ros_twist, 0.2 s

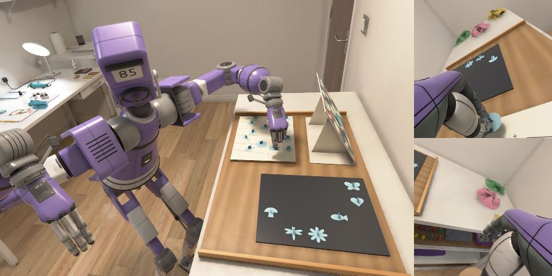R 316 -367 1117, 0 0 -100, 100 0 0, 96, tips 15 -12 123, 21 106 124, 4 106 125, -13 107 122. L 417 330 961, 6 -5 -100, -70 71 -8, 0, tips 15 -40 124, 17 -52 125, 7 -44 66, -10 -42 58. Camera 850 -427 1587, -61 57 -55, 74 66 -13

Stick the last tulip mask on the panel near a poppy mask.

right_twist: {linear: {x: 0.000, y: 0.000, z: 0.000}, angular: {x: 0.00, y: 0.00, z: 0.00}}
right_gripper: {position: 0.096}
right_thumb: {thumb_x: 0.000, thumb_y: 0.000, thumb_z: 0.000}
right_index: {index_x: 0.000, index_y: 0.000, index_z: 0.000}
right_middle: {middle_x: 0.000, middle_y: 0.000, middle_z: 0.000}
right_ring: {ring_x: 0.000, ring_y: 0.000, ring_z: 0.000}
left_twist: {linear: {x: -0.061, y: 0.002, z: -0.003}, angular: {x: -0.03, y: 0.03, z: -1.08}}
left_gripper: {position: 0.000}
left_thumb: {thumb_x: 0.000, thumb_y: 0.000, thumb_z: 0.000}
left_index: {index_x: 0.000, index_y: 0.000, index_z: 0.000}
left_middle: {middle_x: 0.000, middle_y: 0.000, middle_z: 0.000}
left_ring: {ring_x: 0.000, ring_y: 0.000, ring_z: 0.000}
